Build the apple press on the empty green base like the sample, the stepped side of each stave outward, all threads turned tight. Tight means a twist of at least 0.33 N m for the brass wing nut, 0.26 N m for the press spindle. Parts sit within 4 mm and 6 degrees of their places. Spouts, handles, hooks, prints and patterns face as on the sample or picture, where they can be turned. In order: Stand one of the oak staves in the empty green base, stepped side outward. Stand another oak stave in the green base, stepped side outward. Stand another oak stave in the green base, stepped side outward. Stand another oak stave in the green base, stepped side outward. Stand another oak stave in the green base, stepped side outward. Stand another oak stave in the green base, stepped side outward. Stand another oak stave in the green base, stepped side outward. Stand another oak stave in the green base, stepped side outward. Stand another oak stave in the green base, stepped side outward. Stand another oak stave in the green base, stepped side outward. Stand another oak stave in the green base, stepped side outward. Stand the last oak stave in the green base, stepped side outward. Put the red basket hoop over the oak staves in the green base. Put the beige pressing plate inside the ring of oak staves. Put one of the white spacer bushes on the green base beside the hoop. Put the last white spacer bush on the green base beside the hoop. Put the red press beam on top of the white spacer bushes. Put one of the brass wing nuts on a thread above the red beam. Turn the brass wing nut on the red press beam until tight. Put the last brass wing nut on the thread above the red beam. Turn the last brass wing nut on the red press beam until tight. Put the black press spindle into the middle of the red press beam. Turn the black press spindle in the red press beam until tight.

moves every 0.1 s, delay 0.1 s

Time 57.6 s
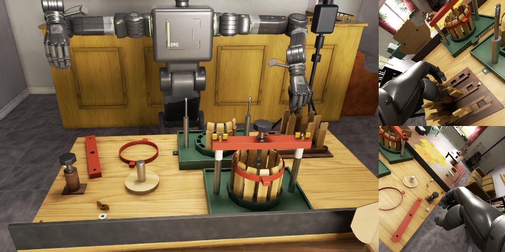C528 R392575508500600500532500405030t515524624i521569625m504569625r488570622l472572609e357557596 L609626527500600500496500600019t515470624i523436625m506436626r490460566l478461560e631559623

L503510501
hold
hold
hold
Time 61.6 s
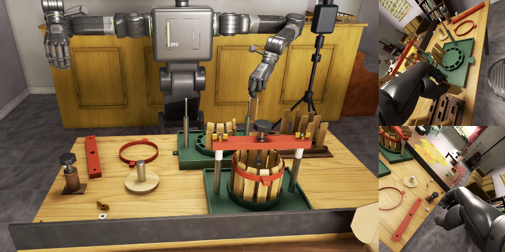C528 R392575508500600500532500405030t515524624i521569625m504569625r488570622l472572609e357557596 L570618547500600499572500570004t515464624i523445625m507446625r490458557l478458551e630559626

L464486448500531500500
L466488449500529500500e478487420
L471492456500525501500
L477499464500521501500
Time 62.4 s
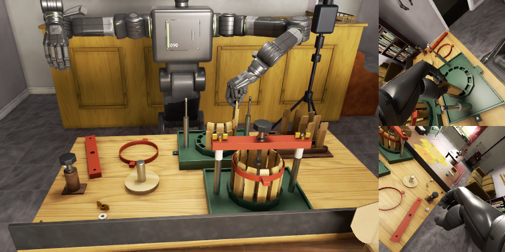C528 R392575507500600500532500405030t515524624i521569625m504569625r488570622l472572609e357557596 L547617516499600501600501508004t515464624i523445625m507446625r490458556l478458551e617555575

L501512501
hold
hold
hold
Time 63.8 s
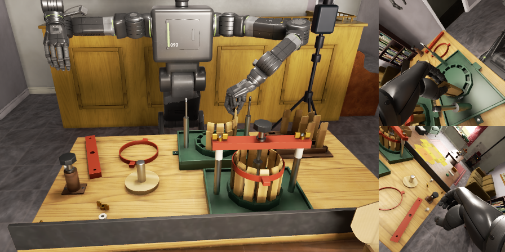C528 R392575507500600500532500405030t515524624i521569625m504569625r488570622l472572609e357557596 L546623516498600500600502502004t515464624i523445626m506446626r490457556l478458551e616558573

L501505500t500485494m500507497
L501505500
L501505501
L500505501
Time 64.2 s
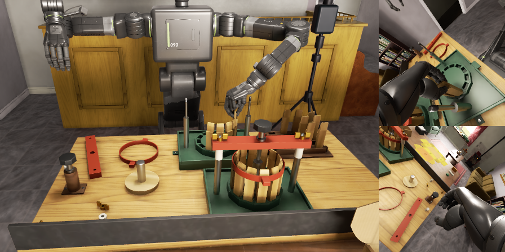C528 R392575507500600500532500405030t515524624i521569625m504569625r488570622l472572609e357557596 L546626516498600499600502500003t515463624i523445626m506445626r490457556l478458551e616559573

L501503501
hold
hold
hold
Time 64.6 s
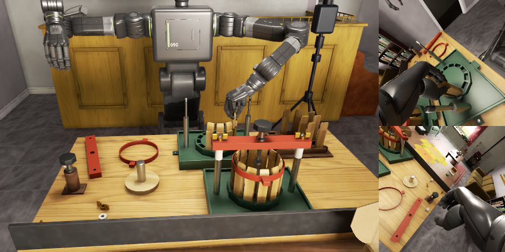C528 R392575507500600500532500405030t515524624i521569625m504569625r488570622l472572609e357557596 L546628516498600499600502500003t515464624i523445626m506445626r490457556l478458551e616560573

L500505501
L500510501
L501511500
L501508500t500489497i499505498m500506498
L501504501t500496499i500502499m500502499
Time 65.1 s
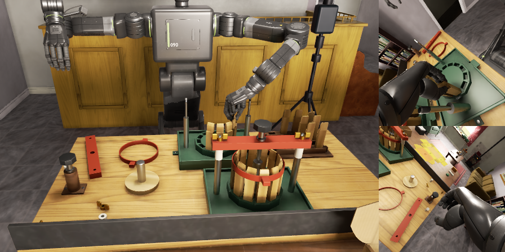C528 R392575507500600500532500405030t515524624i521569625m504569625r488570622l472572609e357557596 L546631516498600500600502500003t515464624i523445626m506445626r490457556l478458551e615562572

L501501501t500501500i500499500m500499500
Li500498500m500498500
Lt500501500i500498500m500498500
Lt500502500i500497500m500498500
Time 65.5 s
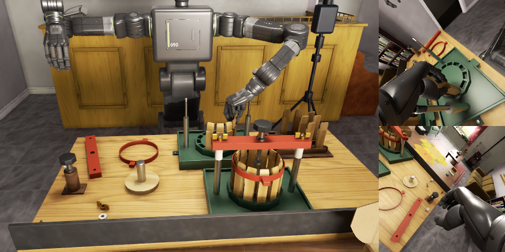C528 R392575507500600500532500405030t515524624i521569625m504569625r488570622l472572609e357557596 L546632516498600499600502500007t515466624i523443625m506444626r490457556l478458551e615562572

Lt500506500i500494500m500493500r500501501l500501501
Li500494500m500493499r500501502
Lt500503500r500502506l501502505
Lr500501504l501501504
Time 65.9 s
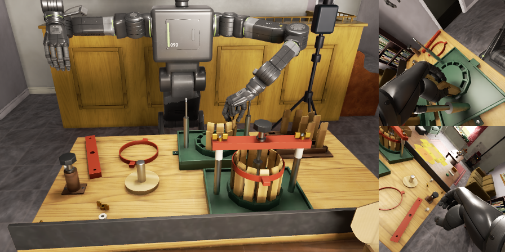C528 R392575507500600500532500405030t515524624i521569625m504569625r488570622l472572609e357557596 L546632516498600500600502500019t515471624i523437625m506437626r490458557l478459552e615562572

L500497501
L500489501r500500502l501501503
L501479501
L502470501r500500502
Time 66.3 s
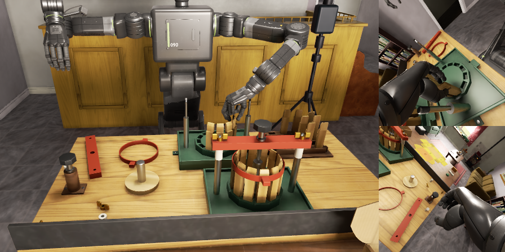C528 R392575507500600500532500405030t515524624i521569625m504569625r488570622l472572609e357557596 L546630516498600499600502500020t515471624i523436625m506436625r490459562l479461557e616562573

L502465502501498500500r500500502l500500502e504484505
L505464506500495500500r500500502e507482510
L510466512500491500500r500500502
L518476522500484500500
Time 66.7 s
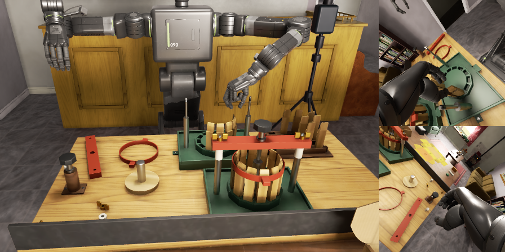C528 R392575507500600500532500405030t515524624i521569625m504569625r488570622l472572609e357557596 L548616518498600499600502505020t515471624i523436625m506436625r490459565l479461559e618556575

L526487531501476500500
L535500541501468500500
L541510545500463500500
L546515543500459500500
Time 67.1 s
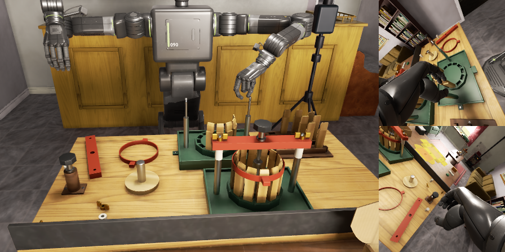C528 R392575507500600500532500405030t515524624i521569625m504569625r488570622l472572609e357557596 L559612531499600499591502541020t515471624i523436625m506436625r490459565l479461559e627554596

L552517536501457500500
L558517523501457500500
L562517512501457499500e492509555
L562516502501459499500e493507537
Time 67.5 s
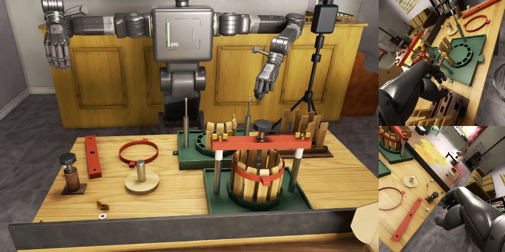C528 R392575508500600500532500405030t515524624i521569625m504569625r488570622l472572609e357557596 L581619544499600499551502586020t515471624i523436625m506436625r490459565l479461559e630559630

L560515496501462499500e495506522
L552513495501468500500
L540511495501475500500
L525513497501485499500
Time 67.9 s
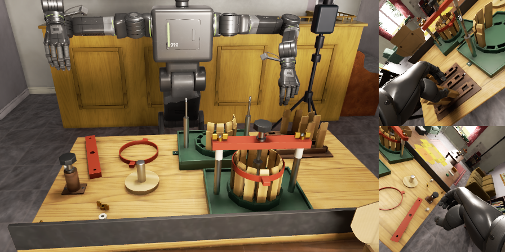C528 R392575508500600500532500405030t515524624i521569625m504569625r488570622l472572609e357557596 L604625544499600500503501600020t515471624i523436625m506436625r490459565l479461559e628561642

L512515498500493499500
L504511499
hold
hold
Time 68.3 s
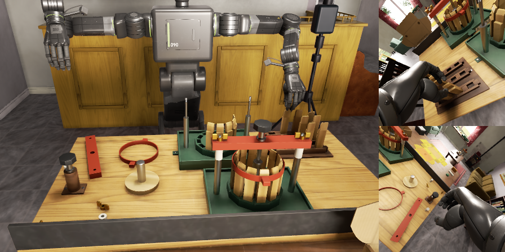C528 R392575508500600500532500405030t515524624i521569625m504569625r488570622l472572609e357557596 L609630544500600500493500600020t515471624i523436625m506436625r490459565l479461559e628561641

hold
hold
hold
L499500497
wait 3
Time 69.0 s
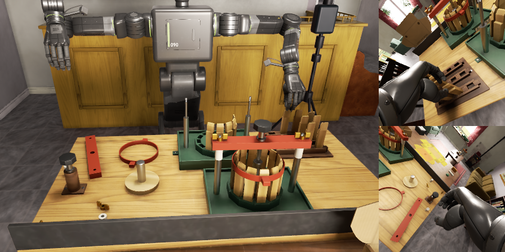C528 R392575508500600500532500405030t515524624i521569625m504569625r488570622l472572609e357557596 L608630543500600500494500600020t515471624i523436625m506436625r490459565l479461559e628561640

L501509500500499500500
L501517500
L500520500
L500516499t500497500i500503500m500503500
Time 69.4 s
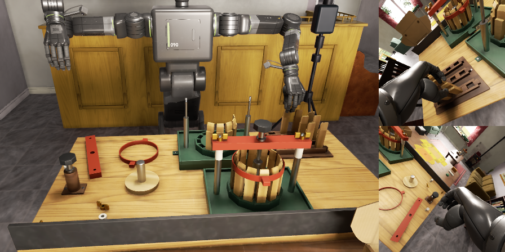C528 R392575508500600500532500405030t515524624i521569625m504569625r488570622l472572609e357557596 L609633543500600500492500600020t515471624i523436625m506436625r490459565l479461559e628561639

L500509499t500495500i500505500m500505500
Lt500495500i500505500m500505500
Lt500495500i500506500m500505500
Lt500496500i500506500m500505500
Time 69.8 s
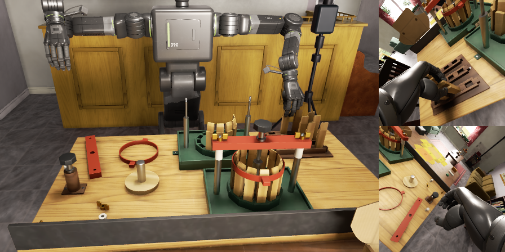C528 R392575508500600500532500405030t515524624i521569625m504569625r488570622l472572609e357557596 L609638543500600500493500600011t515467624i523440626m506440625r490459565l479461559e629561637

Lt500496500i500506500m500505500
Lt500499500i500502500m500501500
Lt501493498i499503499m500502499
Lt502487495i499505497m500504497r500500497l500499498
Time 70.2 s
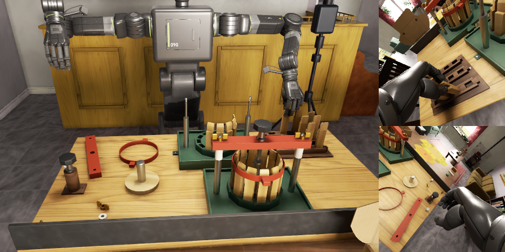C528 R392575508500600500532500405030t515524624i521569625m504569625r488570622l472572609e357557596 L608638543500600500493500600006t515465625i524445626m506444626r490459565l479461559e629561637

Lt502484494i499507497m499506496l501500497
L500499499t502486495r500500497l501499497
L500493499t502486495i498508497m499507497r500500497l501499497
L499486500
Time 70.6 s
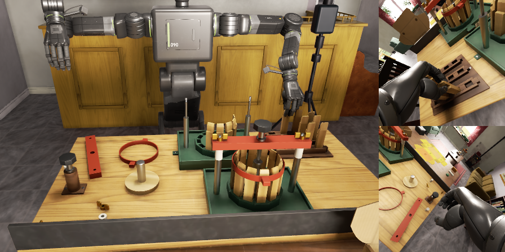C528 R392575508500600500532500405030t515524624i521569625m504569625r488570622l472572609e357557596 L609638543500600500493500600004t515463624i524445626m506444625r490459562l479461557e629561637

L495479501501502500500r500500497l500500498
L487475502500505500500m500507497l500500498e497504509
L473477504500511500500r500499497l500500498
L460481507500516500500
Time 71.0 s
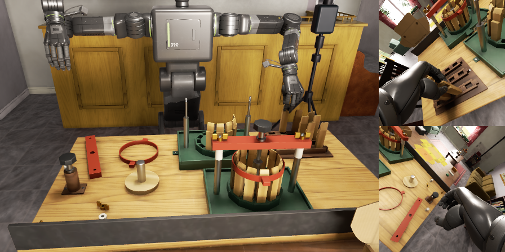C528 R392575508500600500532500405030t515524624i521569625m504569625r488570622l472572609e357557596 L606630544500600500496500600004t515463624i524445626m506444625r490459559l479460554e628561640

L450484509500521500500t501486495r500499498l500499498
L444484507500524500500
L441484501500525500500
L440483493500526501500r499499499l500499499
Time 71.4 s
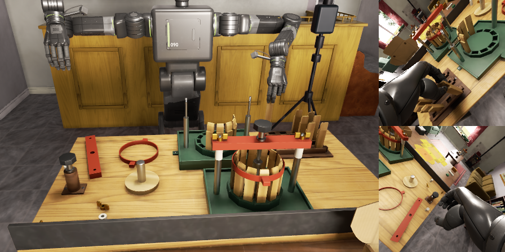C528 R392575508500600500532500405030t515524624i521569625m504569625r488570622l472572609e357557596 L587623547500600499524501597004t515463624i524445626m506444625r490458557l478459551e628560639

L443483483500526501500
L447483474500526501500
Re500501500 L452484466500525501500e496486428
L456485462500524501500
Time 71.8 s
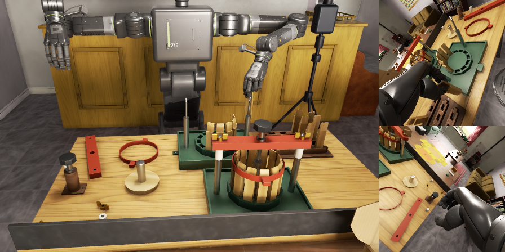C528 R392575508500600500532500405030t515524624i521569625m504569625r488570622l472572609e357557596 L563616541500600499558501582004t515463624i524445626m506444625r490457556l478458551e631558617

L463490464500520500500
L470499471500516501500
L480512481499511501500
L489523490499507501500
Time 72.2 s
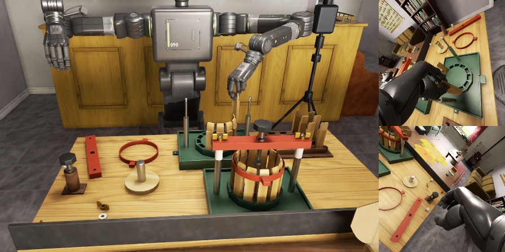C528 R392575507500600500532500405030t515524624i521569625m504569625r488570622l472572609e357557596 L547612527499600500579501561004t515463624i524445626m506444625r490457556l478458551e625552591

L496526496
L500522499
L501512501
L501504501
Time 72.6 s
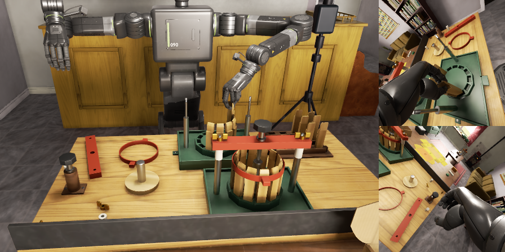C528 R392575507500600500532500405030t515524624i521569625m504569625r488570622l472572609e357557596 L543622524498600500583502556004t515463624i524445626m506444625r490457556l478458551e623555585

hold
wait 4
L501499501
hold
L501499501
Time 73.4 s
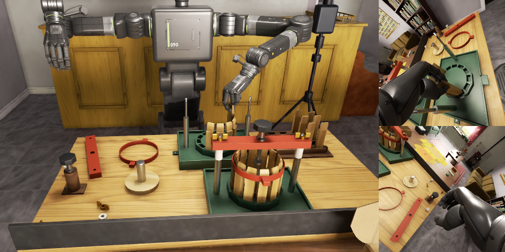C528 R392575507500600500532500405030t515524624i521569625m504569625r488570622l472572609e357557596 L544623524498600499583502556004t515463624i524445626m506444625r490457556l478458551e623556585

hold
hold
L501501501500498500500
L502502501499497501500
L501504502
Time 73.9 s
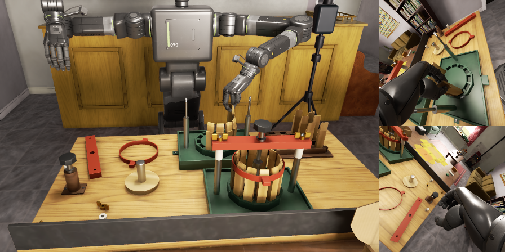C528 R392575507500600500532500405030t515524624i521569625m504569625r488570622l472572609e357557596 L544623524498600499582502558004t515463624i524445626m506444625r490457556l478458551e623556585

L501505501500499500500
L501506501
L501506500
L500506500e499498497
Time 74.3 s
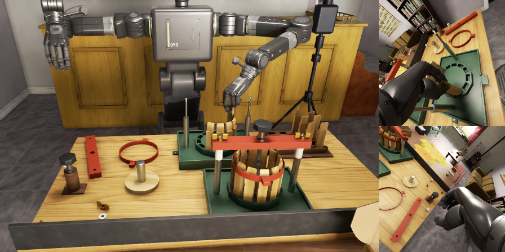C528 R392575507500600500532500405030t515524624i521569625m504569625r488570622l472572609e357557596 L544626524498600499581502559004t515463624i524445626m506444625r490457556l478458551e623557586

L500505500
hold
hold
L501500500
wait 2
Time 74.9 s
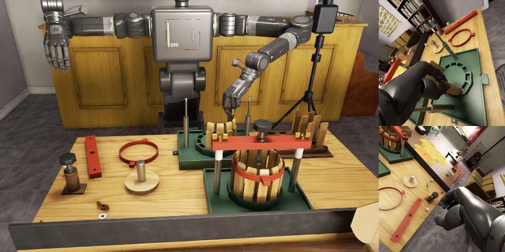C528 R392575507500600500532500405030t515524624i521569625m504569625r488570622l472572609e357557596 L544628524498600499581502559004t515463624i524445626m506444625r490457556l478458551e623557585

L500504501
L501509501
L501511501
L501509500t502490497i499507498m500505498
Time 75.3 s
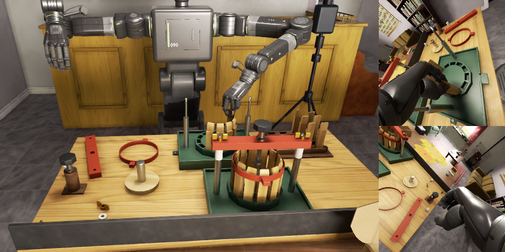C528 R392575507500600500532500405030t515524624i521569625m504569625r488570622l472572609e357557596 L544630524498600499581502559004t515463624i524445626m506444625r490457556l478458551e623557584

Lt501497499i500502499m500502499
L500501500t500501500i500499500m500499500
Lt500501500i500498500
Lt500501500i500498500m500498500
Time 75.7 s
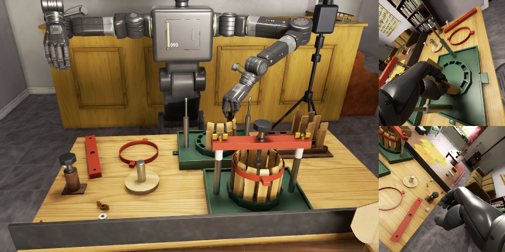C528 R392575507500600500532500405030t515524624i521569625m504569625r488570622l472572609e357557596 L544632524498600499581502559006t515465624i524444626m506443625r490457556l478458551e622558584

Lt500502500i500497500m500497500
Lt500505500i500493500m500494500r500501502l500501501
Lr501503503
Lr500502506l500501504
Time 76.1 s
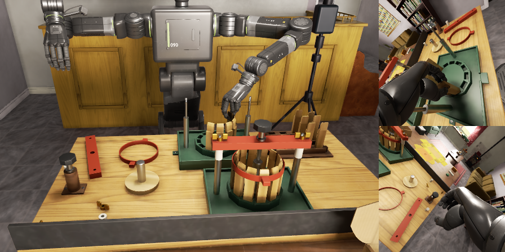C528 R392575507500600500532500405030t515524624i521569625m504569625r488570622l472572609e357557596 L544632524498600499581502559015t515468624i524438626m506438625r490458557l478459551e622558584

Ll501503505
L501498501r500500503l501501506
L501489501r500500502
L502479500r500500502l500499503
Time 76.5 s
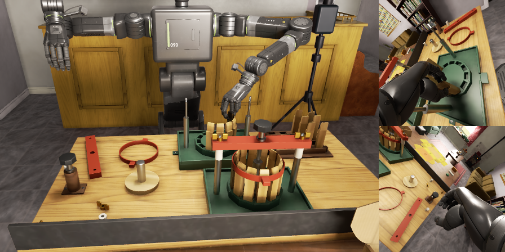C528 R392575507500600500532500405030t515524624i521569625m504569625r488570622l472572609e357557596 L544632524498600499581502559019t515470624i524436626m506436625r490460562l478461557e622558584

L504469502500499500500r500500502
L508465505501497500500r500500502
L518463509501493501500r500500502l501501501
L530465514502489502500
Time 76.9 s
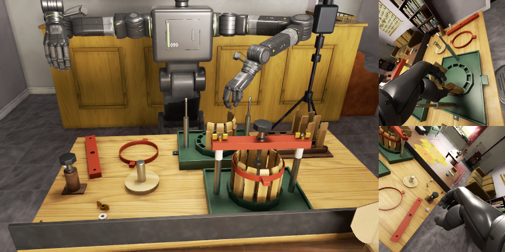C528 R392575507500600500532500405030t515524624i521569625m504569625r488570622l472572609e357557596 L546619526498600499579502561019t515470624i524436626m506436625r490460565l478460559e624555588

L543469521503485502500
L553472525503481503500
L559476526504478503500
L562481523504477503500
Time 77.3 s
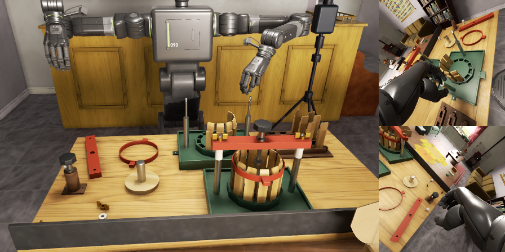C528 R392575507500600500532500405030t515524624i521569625m504569625r488570622l472572609e357557596 L564606534494600501562503578019t515470624i524436626m506436625r490460566l479461560e630555609

L564493514503477504500
L567505505503476504500e494512542
L564519494503477504500e496508523
L559529485503479504500e499502508
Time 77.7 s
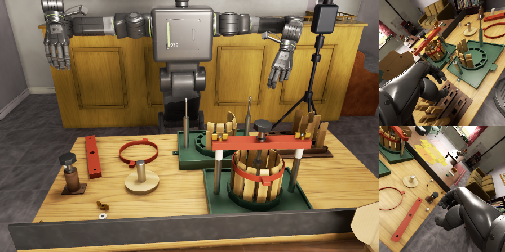C528 R392575508500600500532500405030t515524624i521569625m504569625r488570622l472572609e357557596 L591605540487599502533502594019t515470624i524436626m506436625r490460566l479461560e629560633

L556536481502480503500e500500496
L553537479501481503500
L548533480500483503500
L541530484500485502500
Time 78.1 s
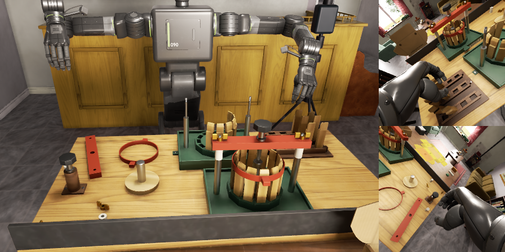C528 R392575507500600500532500405030t515524624i521569625m504569625r488570622l472572609e357557596 L613619532481598501505500600019t515470624i524436626m506436625r490460566l479461560e629561633

L527527489500490501500
L513522494500495500500
L504513497
hold
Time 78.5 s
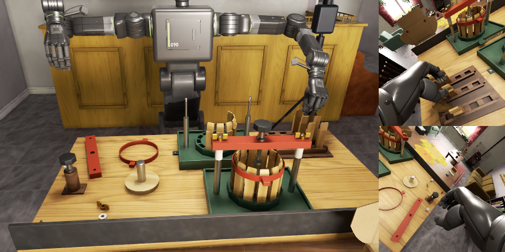C528 R392575507500600500532500405030t515524624i521569625m504569625r488570622l472572609e357557596 L623629528479598499493500600019t515470624i524436626m506436625r490460566l479461560e630560628

hold
hold
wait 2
L499499498
hold
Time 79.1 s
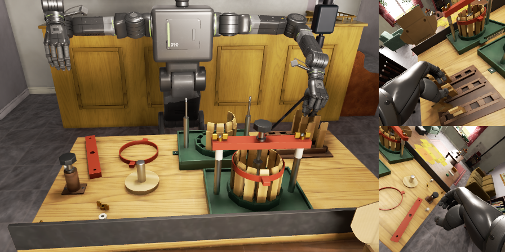C528 R392575508500600500532500405030t515524624i521569625m504569625r488570622l472572609e357557596 L623630528479598498493500600019t515470624i524436626m506436625r490460566l479461560e630559627

L499499499
hold
hold
hold
L500509500
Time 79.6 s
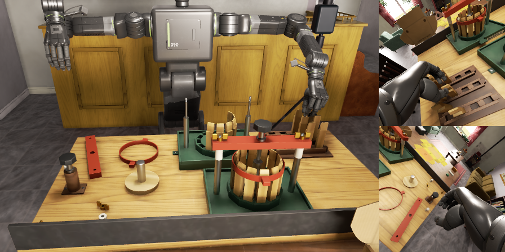C528 R392575507500600500532500405030t515524624i521569625m504569625r488570622l472572609e357557596 L623630528479598498493500600019t515470624i524436626m506436625r490460566l479461560e630559627

L500518499
L500520499
L500516499t500497500i499504500m500503500
L500509500t500495500i499506500m500505500
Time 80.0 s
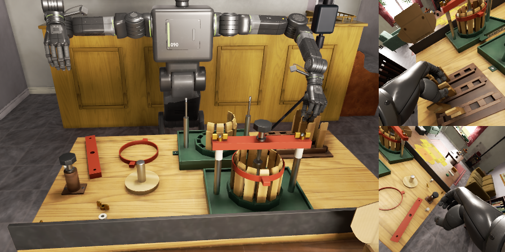C528 R392575507500600500532500405030t515524624i521569625m504569625r488570622l472572609e357557596 L623636528479598498493500600019t515470624i524436626m506436625r490460566l479461560e630559625

Li500506500m500505500
Lt500496500i500506500m500505500
L500499500t500496500i500506500m500505500
Lt500496500i500507500m500505500
